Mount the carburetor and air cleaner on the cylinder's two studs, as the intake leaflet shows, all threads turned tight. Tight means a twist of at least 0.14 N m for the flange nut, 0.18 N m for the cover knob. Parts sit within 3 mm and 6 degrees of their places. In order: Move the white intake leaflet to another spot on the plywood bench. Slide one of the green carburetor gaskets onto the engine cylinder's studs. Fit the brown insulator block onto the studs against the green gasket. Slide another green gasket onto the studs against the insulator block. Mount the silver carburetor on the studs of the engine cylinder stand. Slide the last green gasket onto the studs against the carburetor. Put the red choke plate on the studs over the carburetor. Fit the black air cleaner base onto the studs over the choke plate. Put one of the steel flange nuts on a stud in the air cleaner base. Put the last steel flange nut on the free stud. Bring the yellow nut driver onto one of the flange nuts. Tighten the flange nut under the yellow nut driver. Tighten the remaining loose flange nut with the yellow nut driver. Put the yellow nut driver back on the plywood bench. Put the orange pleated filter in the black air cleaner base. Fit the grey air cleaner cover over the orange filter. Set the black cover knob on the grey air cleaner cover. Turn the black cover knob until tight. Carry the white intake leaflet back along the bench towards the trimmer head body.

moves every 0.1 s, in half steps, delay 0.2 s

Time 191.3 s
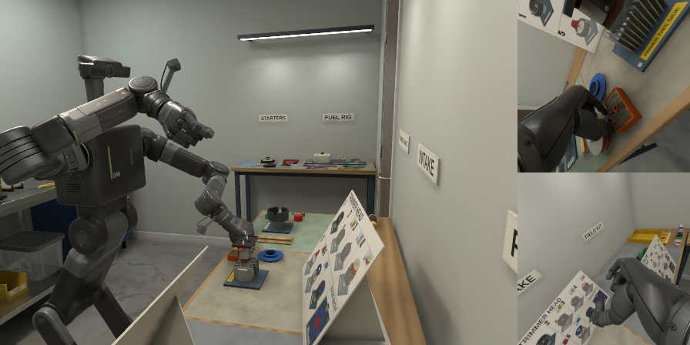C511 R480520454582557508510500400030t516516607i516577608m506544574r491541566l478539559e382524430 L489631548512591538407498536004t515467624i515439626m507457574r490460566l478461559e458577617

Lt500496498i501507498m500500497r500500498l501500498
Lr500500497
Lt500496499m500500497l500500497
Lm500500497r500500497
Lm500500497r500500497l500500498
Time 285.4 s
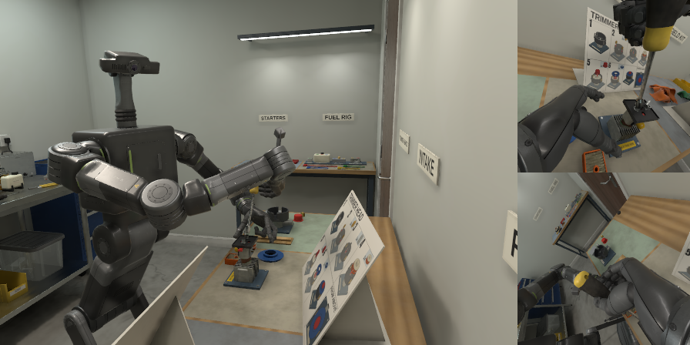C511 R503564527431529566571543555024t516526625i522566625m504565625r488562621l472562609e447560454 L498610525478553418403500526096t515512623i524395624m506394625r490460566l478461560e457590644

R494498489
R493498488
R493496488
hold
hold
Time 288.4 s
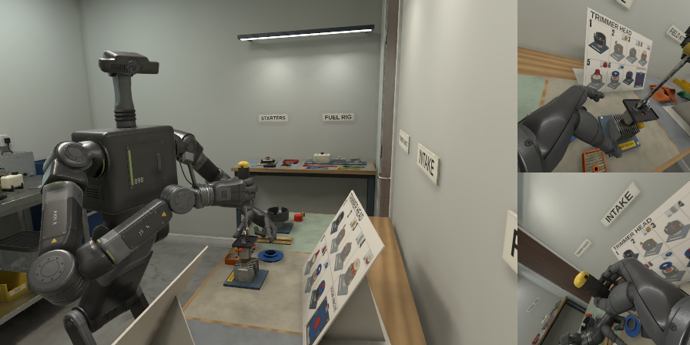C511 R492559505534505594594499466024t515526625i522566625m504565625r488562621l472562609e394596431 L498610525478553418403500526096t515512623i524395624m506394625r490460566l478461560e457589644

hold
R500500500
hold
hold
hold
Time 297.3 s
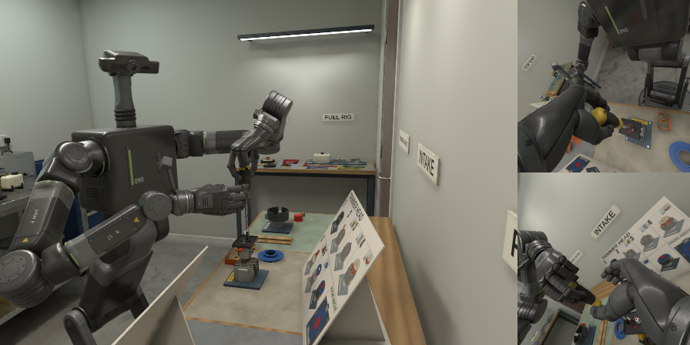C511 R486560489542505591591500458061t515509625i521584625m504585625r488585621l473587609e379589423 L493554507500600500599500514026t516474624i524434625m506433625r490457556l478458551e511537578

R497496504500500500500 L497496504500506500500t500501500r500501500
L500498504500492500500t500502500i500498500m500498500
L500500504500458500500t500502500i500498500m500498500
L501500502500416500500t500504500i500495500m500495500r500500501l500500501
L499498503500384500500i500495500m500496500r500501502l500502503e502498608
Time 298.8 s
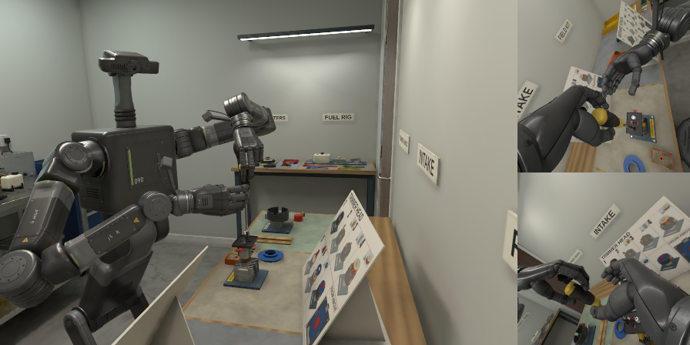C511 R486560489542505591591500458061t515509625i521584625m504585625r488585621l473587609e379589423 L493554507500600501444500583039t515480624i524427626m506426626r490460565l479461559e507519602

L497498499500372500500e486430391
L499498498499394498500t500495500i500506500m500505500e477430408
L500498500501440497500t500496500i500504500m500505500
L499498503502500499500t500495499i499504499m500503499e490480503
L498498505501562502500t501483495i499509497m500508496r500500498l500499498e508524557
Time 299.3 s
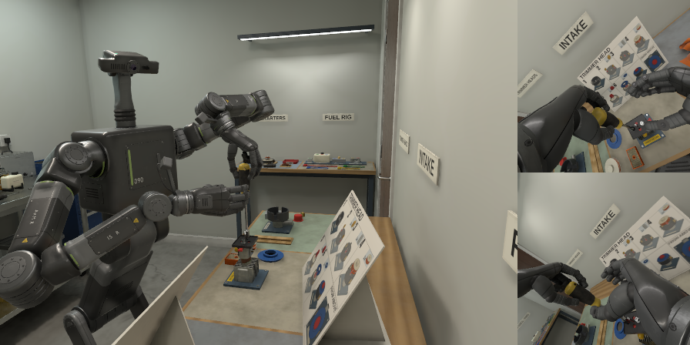C511 R486560489542505591591500458061t515509625i521584625m504585625r488585621l473587609e379589423 L493554507501600500402501521029t515476625i524433626m506431626r490460566l479461559e504504584

L499498507501604502500t502475492i498512496m500511495r500500497l501500497
L499498507501624502500i498510497l501499497
L500498504498626501500t502476492i498511497m500512496r500500497l501499497
L498496501498620501500t502474491i498512496m500514495r500500497
L500496500497614499500l500500498
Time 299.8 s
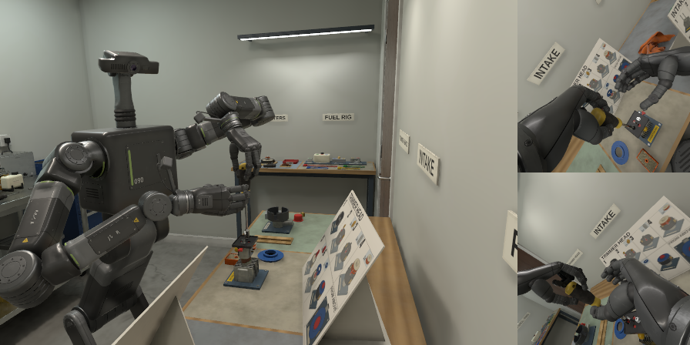C511 R486560490542505591591500458061t515509625i521584625m504585625r488585621l473587609e379589423 L493554507500600501442499581024t516473624i524435625m506432625r490460562l479460556e506515601

L499496498498612501500t502475491m500513495r500500497l500500498e507546517
L499496498498612501500t501478493i499510497m500512496l500500498
L500496500498616501500t501480494i499509498m500511496r500499497l500499498e514532463
L498498501498622501500t501482494i499508497m500510496l500499498
L498498501500626500500t501484495i498507498m500509497
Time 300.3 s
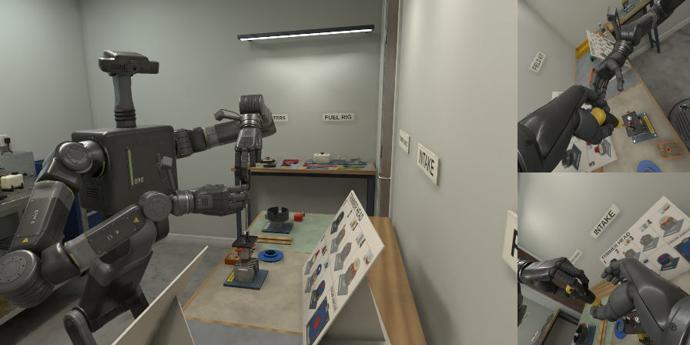C511 R486560489542505591591500458061t515509625i521584625m504585625r488585621l473587609e379589423 L493554507500600501530499595024t516473624i524436625m506432625r491459558l479460553e508527603

L497498499500628500500t500486496i498506498r499499499l500499499
L497496499500630500500t501484496e507510384
L496496500500628500500t501481495i499508498m499510496r499499499
L496496500500592500500t501480494m499511496r500499499
L496498502500546500500t501481494
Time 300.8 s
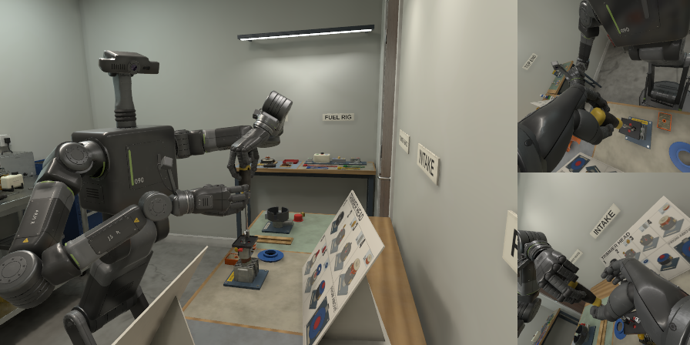C511 R486560489542505591591500458061t515509625i521584625m504585625r488585621l473587609e379589423 L494554507500600500597500524024t516473624i524435625m506432625r490458557l478458551e511532581

Lt501482495
hold
Lt500484495i498507498m501510496
hold
Lt500486496i499506498m500509497
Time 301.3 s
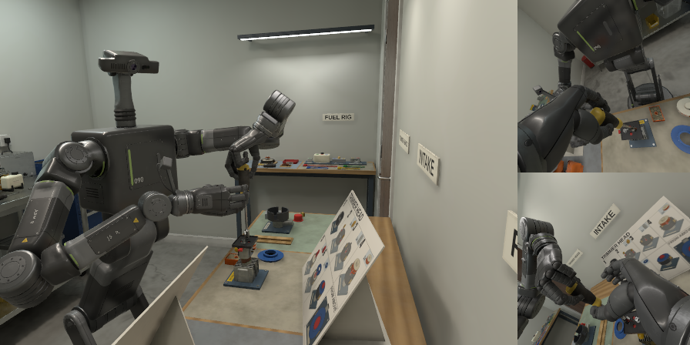C511 R486560489542505591591500458061t515509625i521584625m504585625r488585621l473587609e379589423 L493554507500600500600500504024t516473624i524436625m505432625r490457556l478458551e511532575

Lt500494499i500502500m500504499
Lt501500500i501500500m499500500
L497496504499496498500t500501500i500499500m500499500
L497498504499492498500t500501500i500498500m500498500
L499498503500458500500t500502500i500497500m500498500e503498539
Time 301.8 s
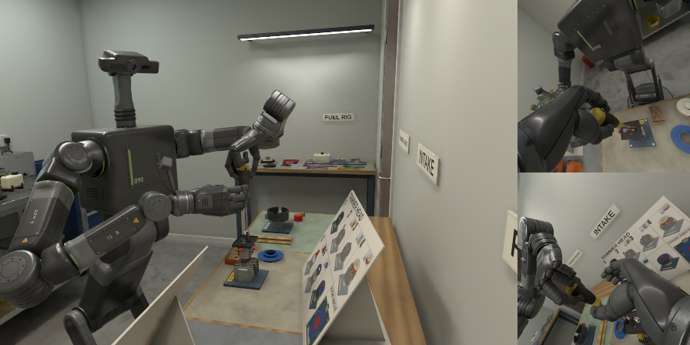C511 R486560489542505591591500458061t515509625i521584625m504585625r488585621l473587609e379589423 L493554507500600500600500505027t516475624i525435625m505431626r490457556l478458551e511532575

L498498501500416500500t500504500i500495500m500496500r500500501
L499498503500384500500i499494500r500502503l500501501e500488607
L498498505500376500500r500502506l501502505
L498498505498372501500t499502500m501500499r500501504l500502504
L499496503497372499500i500499500r500500503l501502504
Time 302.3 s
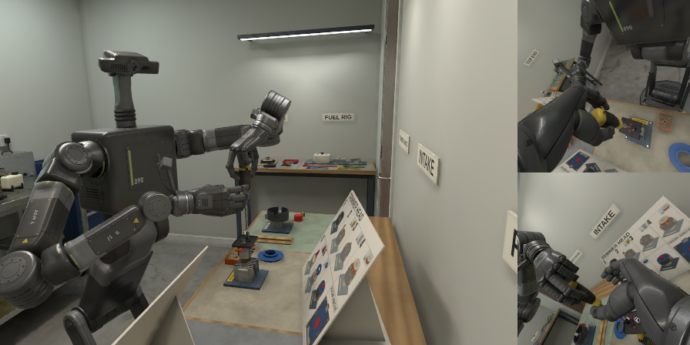C511 R486560489542505591591500458061t515509625i521584625m504585625r488585621l473587609e379589423 L493554507500600501577499564036t516479624i524428625m505426626r490459559l478459553e511530592

L497496499497378499500r500500502l501502503e476448573
L497496499497384499500l501501503
L496498500498388501500r500500502
L496498500498390501500r500500502
L497498499500388500500r500500502l500499501e489434467
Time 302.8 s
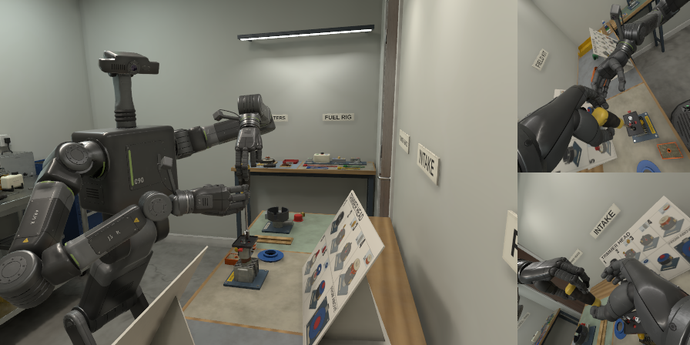C511 R486560489542505591591500458061t515509625i521584625m504585625r488585621l473587609e380589423 L493554507500600500481500598038t515480624i524427625m506427625r490459564l479462558e506520607

L500498500500384500500r500500502
L499498498500380500500t500497500i500503500m500502500l500499501
L499498498500378500500t500496500i500505500m500504500l500500501e483428398
L497498499500384500500t500496500i500505500
L498498501500424500500t500496500i500505500m500504500
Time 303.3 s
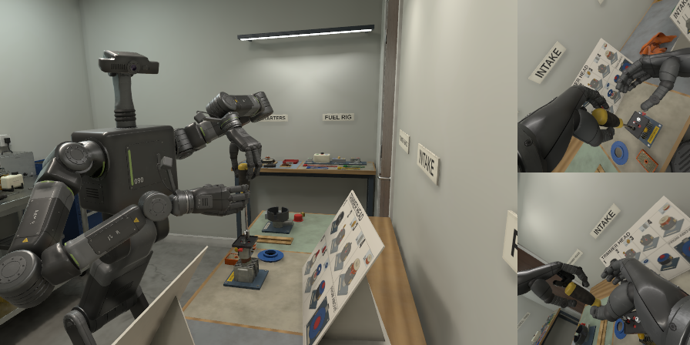C511 R486560489542505591591500458061t515509625i521584625m504585625r488585621l473587609e379589423 L493554507500600500414500551033t515478624i524430625m506429625r490459566l479461559e503504593

L498498501502478499500t500496500m500504500
L500498504503546501500t500499500i500501500m500501500
L501500506501594502500t502485496i499507498m500507497r500500498l500500498e517546589
L499500507498618501500t503471490i498513496m499513495r500500497l501500497
L498498505498622501500t503465486i498516494m499517493
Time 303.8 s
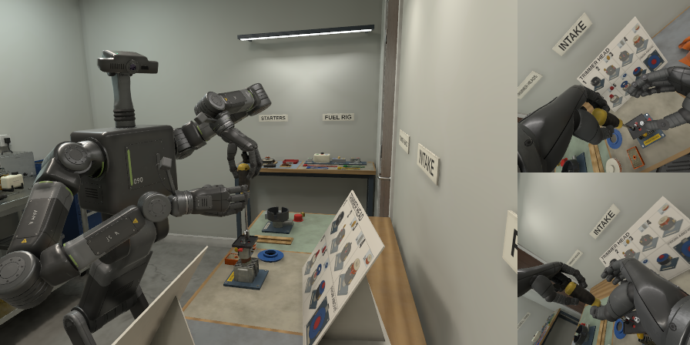C511 R485560489542505591591500458061t515509625i521584625m504585625r488585621l473587609e379589423 L493554507500600501412499547027t515475624i524435625m506431625r490459566l479461559e503503592

L496498502500620500500t503468487r500500497l501499497
L500498500500616500500t502468487i498516494m500518493r500500497
L499498498498612501500t502470488i498515495l500500498
L499496498498612501500t502472490i498514496m500516494r500500497l500500498
L500498500498614501500t501477492i498511497m499513496l500500498
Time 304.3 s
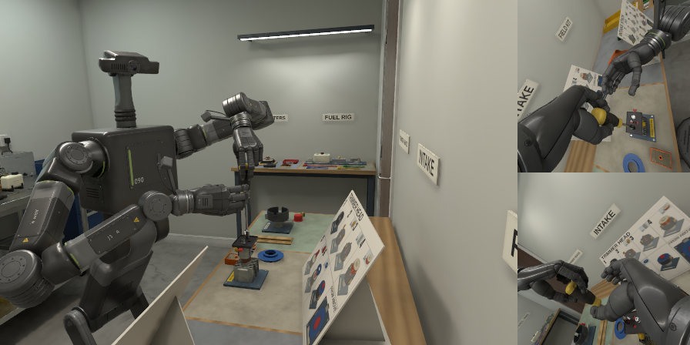C511 R486560489542505591591500458061t515509625i521584625m504585625r488585621l473587609e379589423 L493554507500600501487499599024t516472624i524436625m506431625r490459561l479460555e506519606

L500498500498620501500t500480494i498509498m499511497r500499497l500499498
L500498500498624501500t500484496i498507498m499509497l500499498
L497498499500628500500t500487497i498506498m500508497r500499498e517530406
L497498499500628500500t500489498i499505499m500507498l500499499
L496498500500628500500r499499499l500499499e503504384
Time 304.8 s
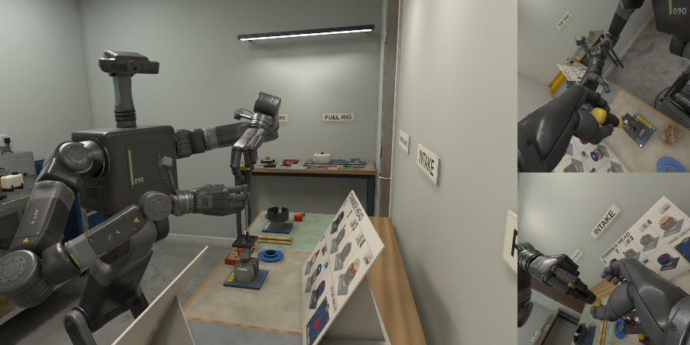C511 R486560489542505591591500458061t515509625i521584625m504585625r488585621l473587609e379589423 L493554507500600500574500567025t515473624i524436625m506431625r490459557l479459552e511530594

L496498500500608500500t500494499i500503500m500504499
L496498502500564500500t500499500i500501500m500501500r500500501l500501500
L499498503501522497500t500501500i500499500m500499500r501501501
L500498504501498497500t500501499i500498499m500498499
L500498504501472497500t500502499i500498499m500498499
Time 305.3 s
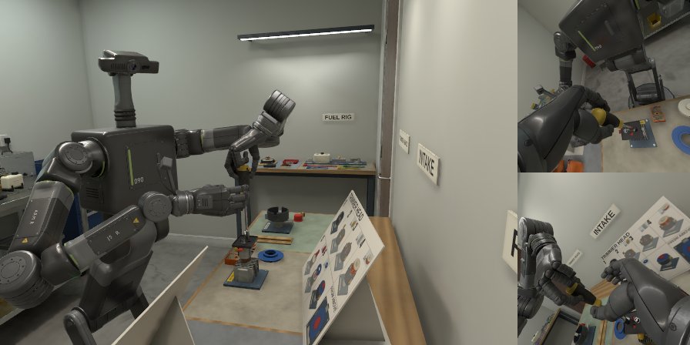C511 R486560489542505591591500458061t515509625i521584625m504585625r488585621l473587609e379589423 L493554507499600500600501504027t515475625i524435626m506430626r490458557l478459551e510531576

L499500503500430500500t500502500i500497500m500497500
L499498503500394500500t500505500i500494500m500496500r500501502l500500502e501494602
L497498504500378500500t500503500i500494500m500497500r499501502l501501503
L498496505499374498500t500502500m501500500r499501506
L497498504497374499500m500501500l501501505e481470595
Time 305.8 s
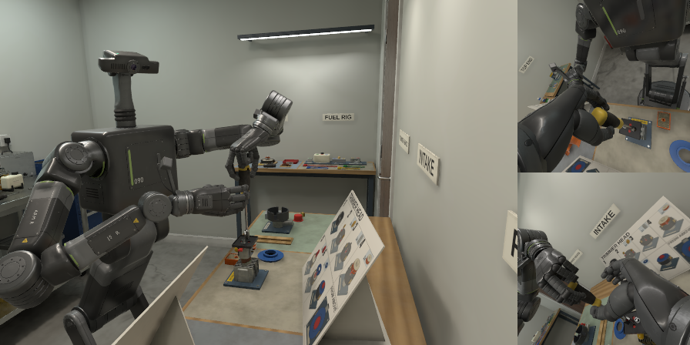C511 R486560489542505591591500458061t515509625i521584625m504585625r488585621l473587609e379589423 L493554507500600501581499558037t515479624i524429625m506426625r491460559l478460553e511530590

L498498501497376499500e476452581
L497498499498380501500r500500502
L497496499498388501500r500500502l500500502e478440530
L497498499498390501500
L497498499499390498500
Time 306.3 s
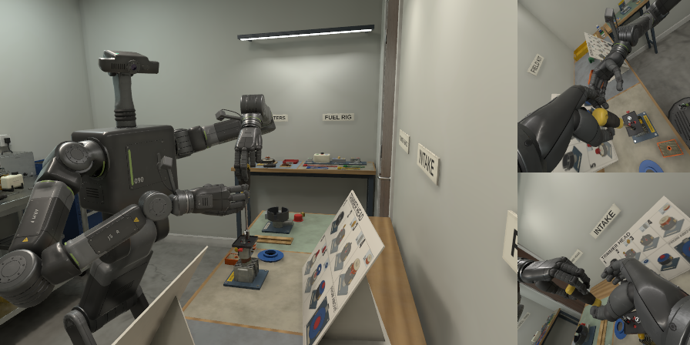C511 R486560489542505591591500458061t515509625i521584625m504585625r488585621l473587609e379589423 L493554507500600501497499600038t515480624i524427625m506426625r490460565l479461558e506519607

L497498499500386500500l500500501e487430452
L497498499500382500500t500499500m500501500
L499496498500376500500t500495500i500504500m500505500
L497498499499374498500e476430390
L500498500499408498500t500496500i500504500m500505500
